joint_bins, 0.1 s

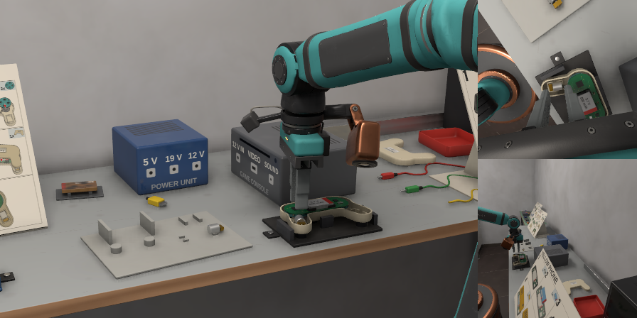R joints -2 -16 125 0 71 105, 476 14 71, 1 0 -100, 98 -22 1, 24. Camera -591 572 542, 87 -37 -32, -39 -92 1

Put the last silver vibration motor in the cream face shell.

126 128 126 128 129 117 56
